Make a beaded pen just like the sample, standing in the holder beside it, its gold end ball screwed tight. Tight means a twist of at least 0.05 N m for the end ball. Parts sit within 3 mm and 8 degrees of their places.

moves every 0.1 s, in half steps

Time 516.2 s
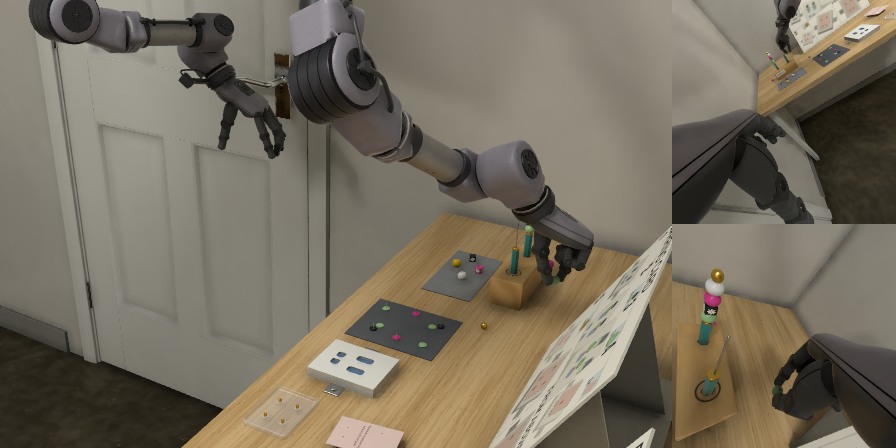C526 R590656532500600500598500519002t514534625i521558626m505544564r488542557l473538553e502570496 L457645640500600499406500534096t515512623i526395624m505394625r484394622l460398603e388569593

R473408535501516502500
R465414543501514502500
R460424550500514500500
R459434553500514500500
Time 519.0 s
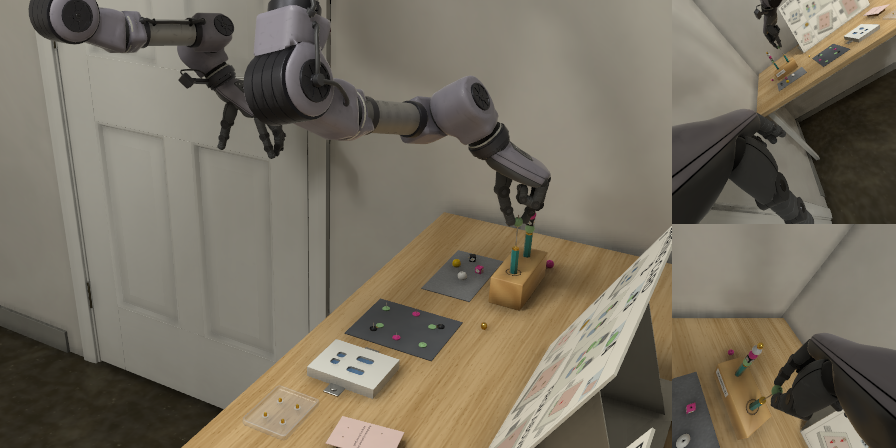C526 R577642549502600498600498503002t515534625i521558626m505545564r488542557l472539552e488574501 L457645640500600500406500534096t515512623i526395624m505394625r484394622l460398603e388569593

R500536497503500500500
R502538496
R502536496503500500500
R502530499t501507498i499493498
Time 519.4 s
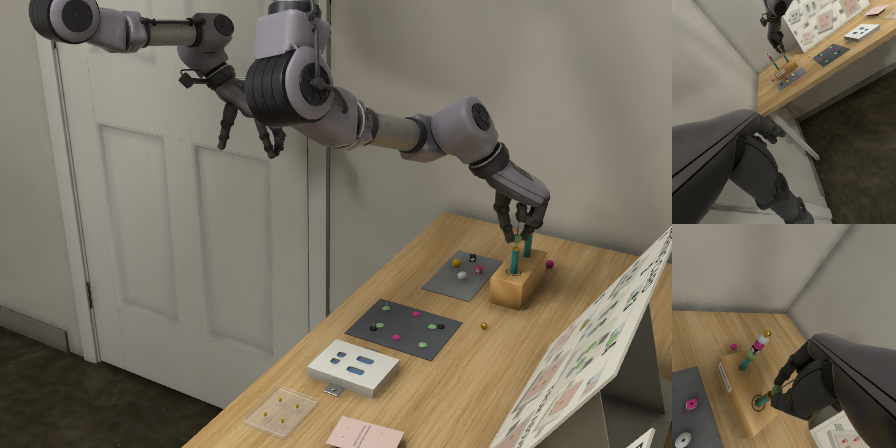C526 R578649548502600500600498503002t515534625i521558626m505545564r488542557l472539552e488576504 L457645640500600500406500534096t515512623i526395624m505394625r484394622l460398603e388569593

Rt501502499i500498499
Rt500499500i500501500
hold
Rt500499500i500501500
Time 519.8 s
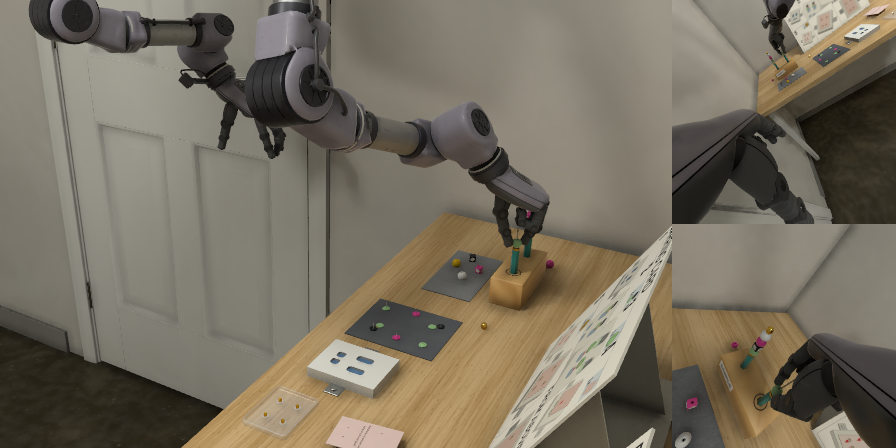C526 R578650548502600500600498503005t515532625i521559626m505545564r488542557l472539552e487576505 L457645640500600500406500534096t515512623i526395624m505394625r484394622l460398603e388569593

hold
Rt500497500i500503500
Rt500495500i500506500m500499503r500499503l500499502
Rm500499506r500499505l500499504
